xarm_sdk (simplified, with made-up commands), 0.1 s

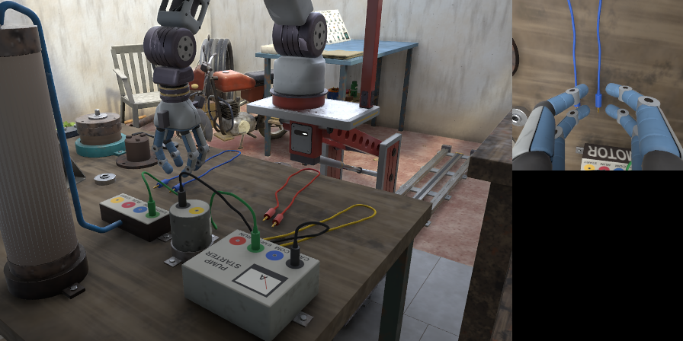R 802 36 50, -5 -3 -100, -17 99 -2, 24, tips 18 -20 146, 18 20 147, -18 20 147, -18 -20 147. Camera 1405 703 395, -73 -57 -38, -61 80 -1
arm.set_servo_cartesian([802.4, 35.9, 49.5, -178.9, -2.9, -170.3])
arm.set_gripper_position(164)
arm.move_thumb(18.4, -20.4, 146.3)
arm.move_index(18.4, 20.0, 146.6)
arm.move_middle(-18.4, 19.8, 146.8)
arm.move_ring(-18.4, -20.4, 146.8)

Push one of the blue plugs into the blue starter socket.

arm.set_servo_cartesian([802.4, 36.2, 45.5, -179.9, -2.6, -171.2])
arm.set_gripper_position(167)
arm.move_thumb(18.4, -20.3, 146.3)
arm.move_index(18.4, 20.4, 147.0)
arm.move_middle(-18.4, 20.6, 146.9)
arm.move_ring(-18.4, -20.4, 147.2)
